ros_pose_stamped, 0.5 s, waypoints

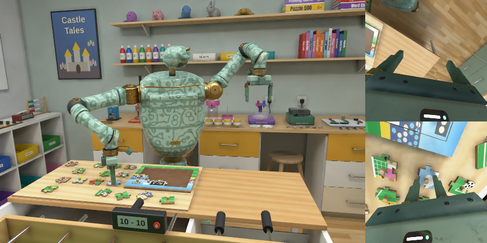R 466 -330 30, 0 1 -100, 99 13 0, 34. L 353 415 359, 0 0 -100, 0 100 0, 110. Base. Camera 1690 -174 555, -97 14 -21, 15 99 -2
right_pose: {position: {x: 0.4661, y: -0.3297, z: 0.0302}, orientation: {x: -0.658, y: -0.753, z: -0.002, w: 0.002}}
right_gripper: {position: 0.0336}
left_pose: {position: {x: 0.3535, y: 0.4148, z: 0.3592}, orientation: {x: 0.000, y: -1.000, z: 0.000, w: 0.000}}
left_gripper: {position: 0.1100}
base: {forward: 0.0000, left: 0.0000, turn_left: 0.000}

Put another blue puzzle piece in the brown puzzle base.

right_pose: {position: {x: 0.4662, y: -0.3296, z: 0.0300}, orientation: {x: -0.658, y: -0.753, z: -0.003, w: 0.001}}
right_gripper: {position: 0.0000}
left_pose: {position: {x: 0.3536, y: 0.4146, z: 0.3592}, orientation: {x: 0.000, y: -1.000, z: 0.000, w: 0.000}}
base: {forward: 0.0000, left: 0.0001, turn_left: 0.000}
